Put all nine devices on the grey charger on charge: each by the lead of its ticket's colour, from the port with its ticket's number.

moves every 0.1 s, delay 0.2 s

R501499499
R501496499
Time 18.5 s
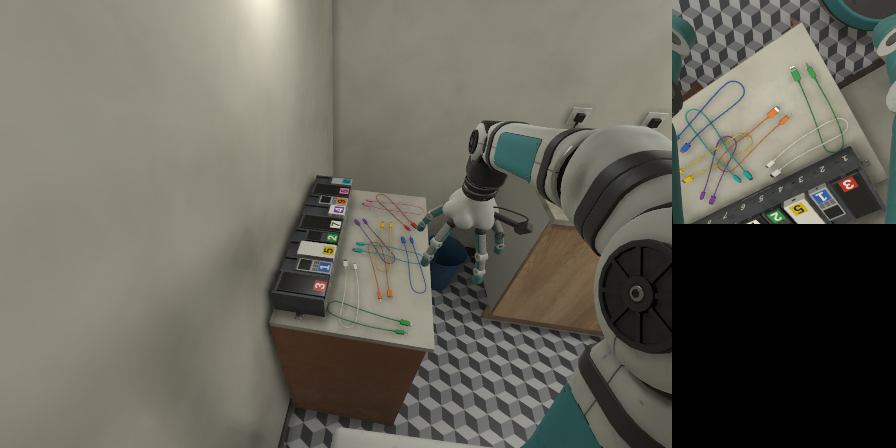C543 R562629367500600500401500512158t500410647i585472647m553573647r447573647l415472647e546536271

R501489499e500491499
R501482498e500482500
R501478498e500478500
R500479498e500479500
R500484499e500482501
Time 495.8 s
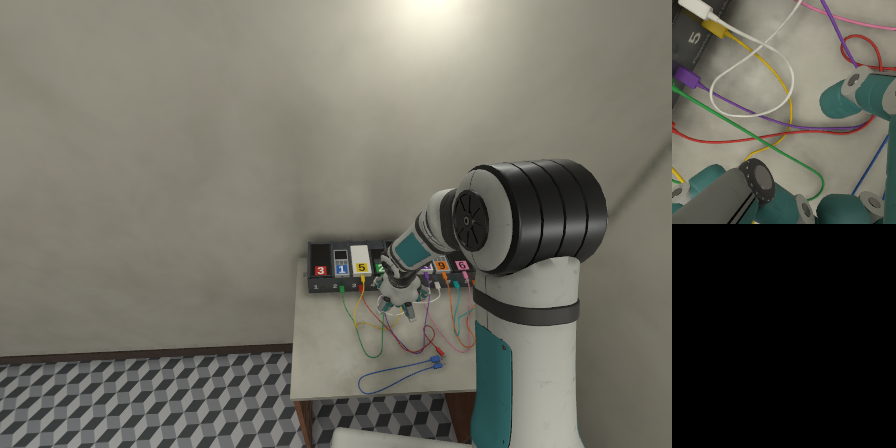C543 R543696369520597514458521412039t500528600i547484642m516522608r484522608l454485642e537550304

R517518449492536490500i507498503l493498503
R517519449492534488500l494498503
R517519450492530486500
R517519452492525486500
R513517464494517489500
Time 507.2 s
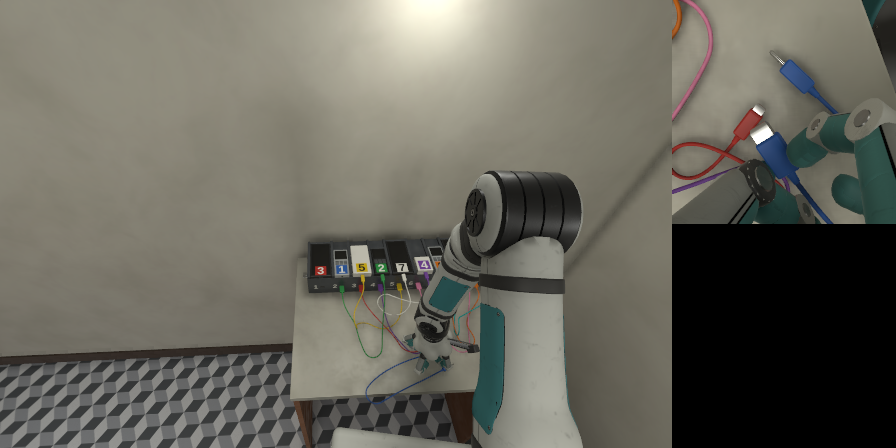C543 R564722347522597505405523480053t500528600i515496633m523531628r478530627l486497633e548562318

Rm502502503r498502503
Rr498502503
Rt500500499m502502503r498502503
Rm498497502r503497502
Rm497497502r503497502
Rm497497502r503497502
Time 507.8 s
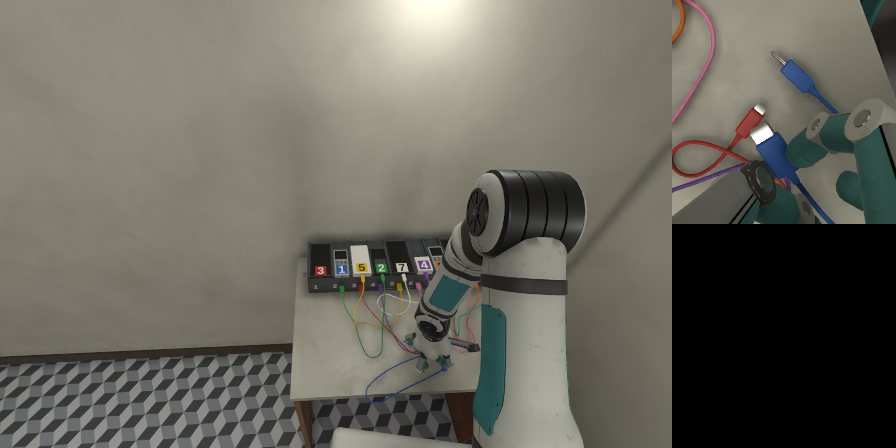C543 R564721347522597504405523480059t500528599i515496633m525535633r475534632l486497633e548562318

Rt500500501m497496502r502496502
Rr502496502
Rm498496502r502496502
Rm498496502r503496502
Rm497496501r503496501
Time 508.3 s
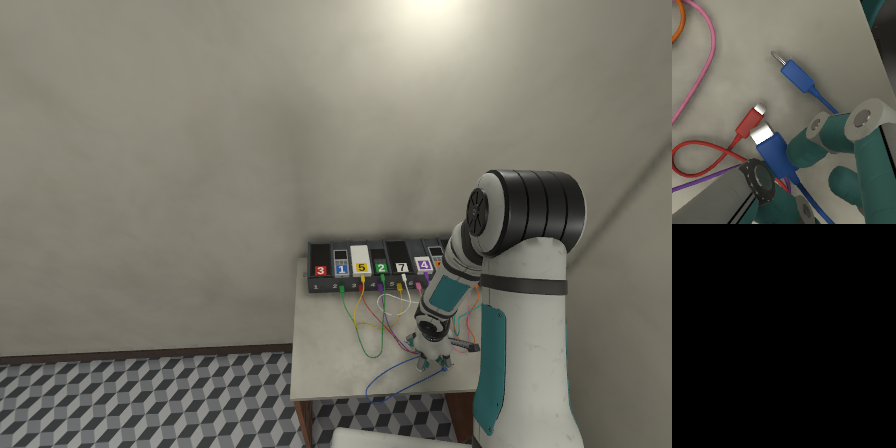C543 R564721347522597505405523480050t500528600i515496633m521530636r479528635l486497633e548562318

Rt500500499m496495500r504496500
hold
hold
Rm497496501r503496501
Rt500500501m497496501
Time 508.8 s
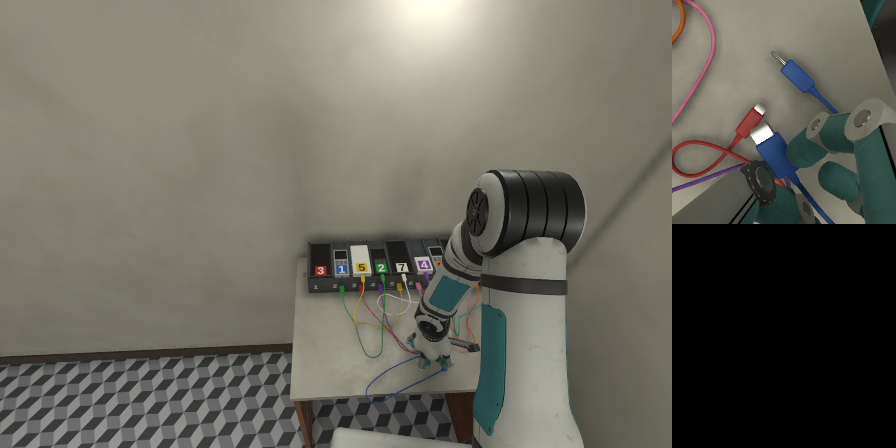C543 R564721347522597505405523480041t500528599i515496633m517524637r483523636l486497633e548562318

Rm496494498r504494498
Rm495493496r504493496
Rm495493496r504493496
Rm496494497r504494497
Rt500500499m496494497r504495498
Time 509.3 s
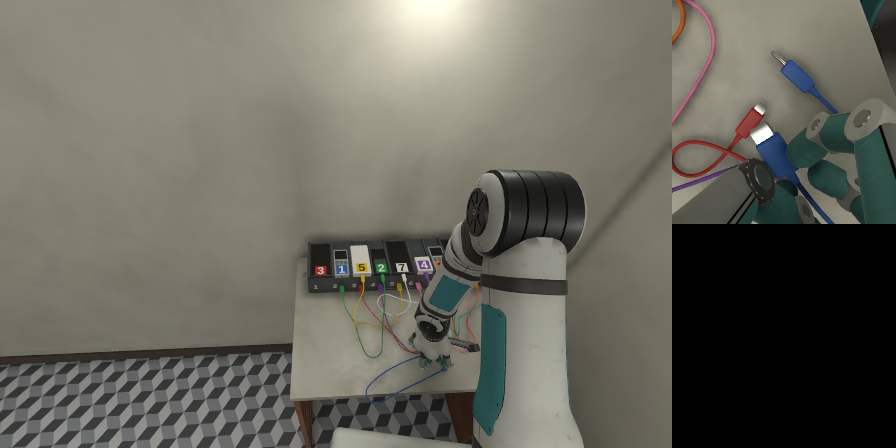C543 R564721347522597505405523480030t500528600i515496633m512517635r488517635l486497633e548562318

Rm496494497r504495498
hold
hold
hold
R498490502502498500500t500500501m497498498r502499499
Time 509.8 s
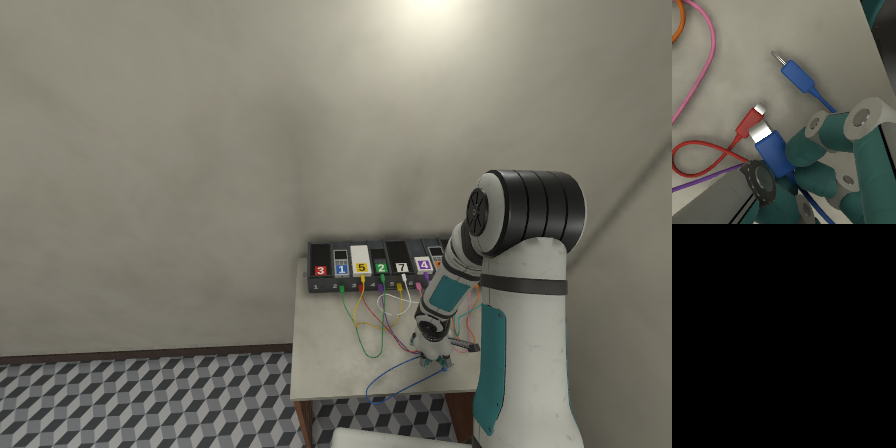C543 R564721347522597505405523480021t500528599i515496633m509511633r491511633l486496633e548562318

R494479507504495500500
R488466514506492500500
R483458520507489499500
R479457526508486499500t500500499
R474463528507483499500
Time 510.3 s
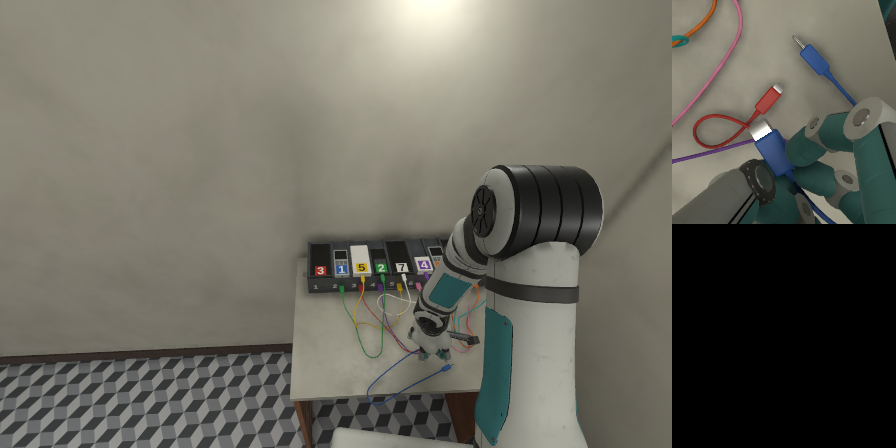C543 R560710352522597513407525473021t500528600i515495633m509511633r491511633l486496633e544552307

R466473528505480499500
R457482524503478498500
R450490517501477498500
R447497511499476498500
R446501507499475497500
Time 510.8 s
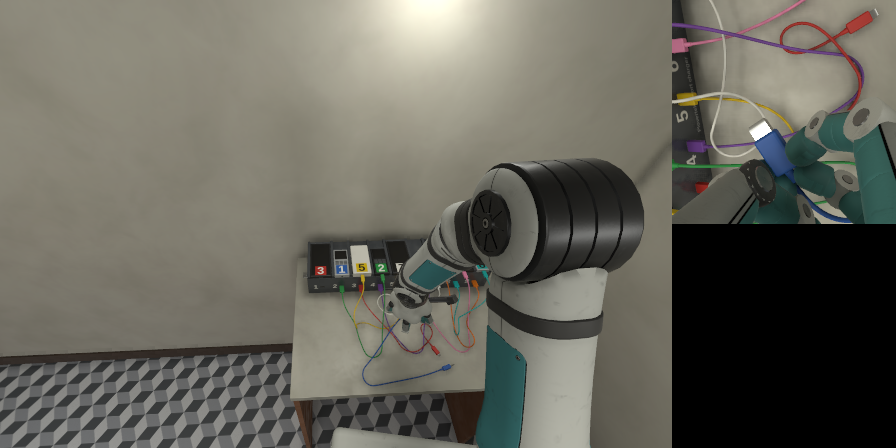C543 R541695368517594529423531444021t500528599i515495633m509511633r491511633l486496633e536547299

R446502503499475497500
R445503501498475498500
R445505500498475498500
R446507498499475497500
R447510498499477497500
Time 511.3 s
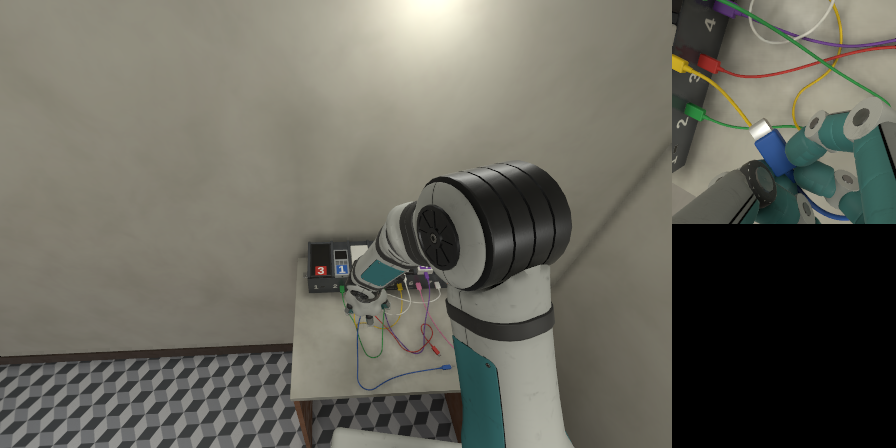C543 R510696371508594532459533415021t500528599i515495633m509511633r491511633l486496633e524551301

R451517503498479498500
R459524510498482498500
R476532522499487498500
R492536534499492498500
R502536541500496499500
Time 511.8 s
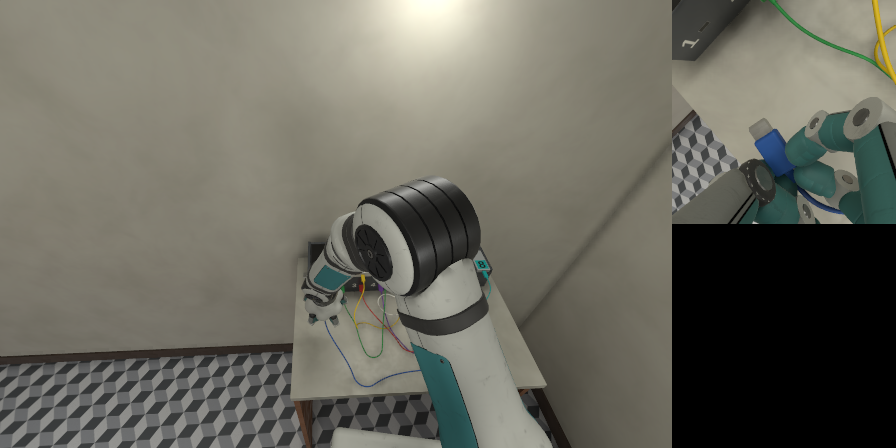C543 R484706375501595531498531405021t500528599i515495633m509511633r491511633l486496633e511562310

R505532542501498500500
R505524534502499500500
R504515523
R503506511
R502500503501500501500
